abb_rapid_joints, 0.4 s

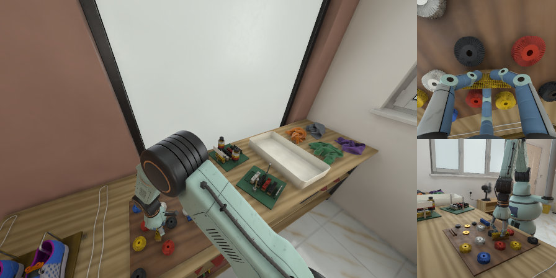R joints -30 43 104 -5 29 -94, 418 251 45, -1 0 -100, -62 79 0, 22, tips 0 -18 146, 16 7 145, -19 12 147. Torso joints 311. Base. Camera 48 172 780, 73 -36 -58, -44 -90 0
MoveAbsJ [-30.0,43.4,104.0,-5.2,28.8,-93.6], vmax, fine, tool0;
g_MoveTo 22.5;
Set_thumb [0.0,-17.9,145.5];
Set_index [15.8,6.8,144.7];
Set_middle [-19.1,12.0,146.6];
Set_torso [310.6];
Set_base [0.0,0.0,0.0];

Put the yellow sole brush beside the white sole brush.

MoveAbsJ [-27.8,38.4,106.3,-4.5,31.3,-95.0], vmax, fine, tool0;
g_MoveTo 7.6;
Set_thumb [0.0,-11.3,142.7];
Set_index [8.3,7.1,141.9];
Set_middle [-8.0,3.0,140.7];
Set_base [0.2,0.0,0.0];
